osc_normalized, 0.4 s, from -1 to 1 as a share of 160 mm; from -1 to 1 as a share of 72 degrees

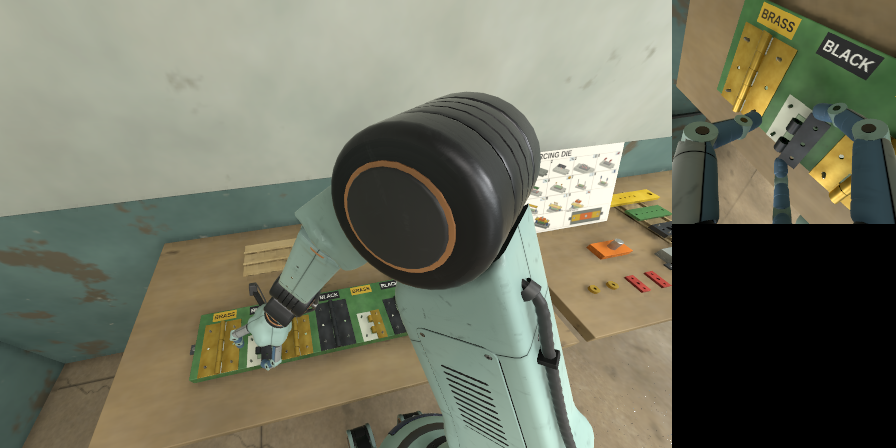R 285 343 915, 0 48 -87, -1 -87 -48, 71, tips 0 -37 145, 43 20 146, -43 20 146. Base. Head -12 46. Camera 51 194 1538, 68 -14 -72, -20 -98 0

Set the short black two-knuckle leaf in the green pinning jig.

[-0.003, 0.001, -0.005, 0.000, 0.000, 0.000, 0.20, 0.000, 0.000, 0.000, 0.000, 0.000, 0.000, 0.000, 0.000, 0.000, 0.000, 0.000, 0.000, 0.000, 0.000]
